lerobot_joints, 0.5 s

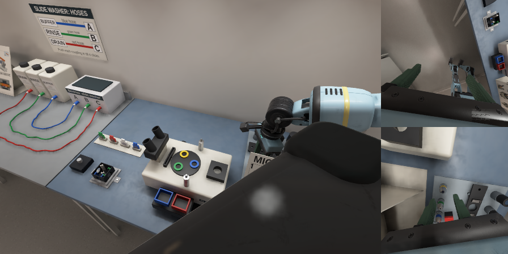R joints 76 91 -91 119 -102 67 -30, 297 -469 126, 0 1 -100, 87 -49 0, 42. L joints 113 68 -76 120 107 -109 56, 349 326 405, 0 -1 -100, 0 -100 1, 110. Torso joints 504. Base. Head -32 44. Camera 101 -44 653, 61 -38 -69, -53 -85 0
{"right_j1.pos": 76.0, "right_j2.pos": 91.1, "right_j3.pos": -90.6, "right_j4.pos": 118.7, "right_j5.pos": -102.1, "right_j6.pos": 67.4, "right_j7.pos": -30.5, "right_grip.pos": 38, "left_j1.pos": 112.7, "left_j2.pos": 68.0, "left_j3.pos": -76.1, "left_j4.pos": 120.5, "left_j5.pos": 107.3, "left_j6.pos": -108.6, "left_j7.pos": 55.7, "left_grip.pos": 100, "t1.pos": 504.4, "forward.pos": 0.0, "left.pos": 0.0, "turn_left.pos": 0.0, "pan.pos": -32.0, "tilt.pos": 44.0}

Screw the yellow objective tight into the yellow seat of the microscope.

{"right_j1.pos": 73.6, "right_j2.pos": 89.7, "right_j3.pos": -92.1, "right_j4.pos": 117.6, "right_j5.pos": -104.5, "right_j6.pos": 64.0, "right_j7.pos": -29.3, "right_grip.pos": 38, "left_j1.pos": 112.7, "left_j2.pos": 68.0, "left_j3.pos": -76.1, "left_j4.pos": 120.5, "left_j5.pos": 107.3, "left_j6.pos": -108.6, "left_j7.pos": 55.7, "left_grip.pos": 100, "t1.pos": 504.4, "forward.pos": -0.2, "left.pos": 0.1, "turn_left.pos": 0.0, "pan.pos": -32.2, "tilt.pos": 44.1}
